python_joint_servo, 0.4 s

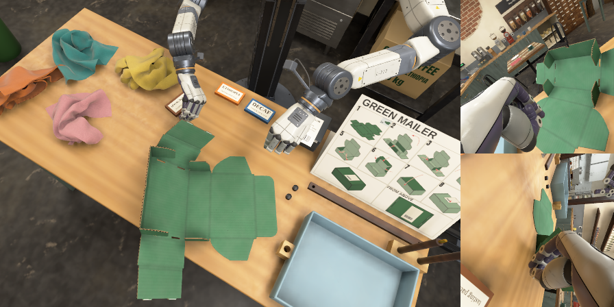R joints -13 23 13 119 39 -56 -68, 484 -349 67, 53 -37 -76, 59 80 2, 0, tips 14 43 123, 22 52 125, 4 51 125, -13 51 122, -28 53 109. L joints 76 16 -85 83 47 -40 43, 641 -108 204, 18 -27 -95, -75 58 -31, 0, tips 21 -44 80, 18 -48 125, 6 -43 74, -10 -41 66, -22 -39 60. Torso joints 744. Base. Camera 997 -247 884, -43 5 -90, -3 100 7
right.servo_j([-0.228, 0.409, 0.226, 2.078, 0.682, -0.984, -1.188])
right.gripper.move(0.000)
right.move_thumb(0.014, 0.043, 0.123)
right.move_index(0.022, 0.052, 0.125)
right.move_middle(0.004, 0.051, 0.125)
right.move_ring(-0.013, 0.051, 0.122)
right.move_little(-0.028, 0.053, 0.109)
left.servo_j([1.318, 0.282, -1.481, 1.448, 0.820, -0.701, 0.757])
left.gripper.move(0.000)
left.move_thumb(0.021, -0.044, 0.080)
left.move_index(0.018, -0.048, 0.125)
left.move_middle(0.006, -0.043, 0.074)
left.move_ring(-0.010, -0.041, 0.066)
left.move_little(-0.022, -0.039, 0.060)
torso.move(0.744)
base.move(0.000, 0.000, 0.000)

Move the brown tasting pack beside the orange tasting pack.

right.servo_j([-0.197, 0.499, 0.297, 2.048, 0.888, -1.237, -1.048])
right.move_thumb(0.015, 0.045, 0.123)
right.move_index(0.022, 0.049, 0.125)
right.move_middle(0.004, 0.050, 0.125)
left.servo_j([1.317, 0.278, -1.480, 1.445, 0.815, -0.701, 0.761])
left.move_index(0.017, -0.047, 0.124)
left.move_middle(0.006, -0.043, 0.075)
